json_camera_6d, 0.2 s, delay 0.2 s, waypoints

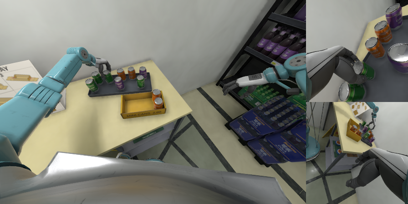R 431 -39 543, 0 57 82, -94 -28 19, 67, tips 15 6 125, 21 88 126, 4 88 125. L -324 -201 715, 0 57 82, -25 80 -55, 48, tips 15 -13 125, 21 -77 125, 4 -75 125. Base. Camera 1419, 0 -56 -83
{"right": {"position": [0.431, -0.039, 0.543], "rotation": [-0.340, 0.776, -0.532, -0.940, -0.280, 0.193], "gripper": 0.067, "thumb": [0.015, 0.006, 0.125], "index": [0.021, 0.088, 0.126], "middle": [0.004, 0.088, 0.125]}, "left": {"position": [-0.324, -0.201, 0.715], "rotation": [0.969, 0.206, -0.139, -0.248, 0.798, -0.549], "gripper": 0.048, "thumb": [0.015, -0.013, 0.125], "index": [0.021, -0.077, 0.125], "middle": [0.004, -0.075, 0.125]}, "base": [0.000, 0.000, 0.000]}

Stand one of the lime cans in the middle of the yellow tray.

{"right": {"position": [0.431, -0.039, 0.543], "rotation": [-0.340, 0.778, -0.528, -0.940, -0.279, 0.194], "gripper": 0.067, "thumb": [0.015, 0.006, 0.125], "index": [0.021, 0.088, 0.126], "middle": [0.004, 0.088, 0.125]}, "left": {"position": [-0.323, -0.232, 0.665], "rotation": [0.969, 0.205, -0.139, -0.248, 0.798, -0.549], "gripper": 0.031, "thumb": [0.017, -0.045, 0.117], "index": [0.021, -0.056, 0.120], "middle": [0.004, -0.064, 0.122]}, "base": [0.000, 0.000, 0.000]}
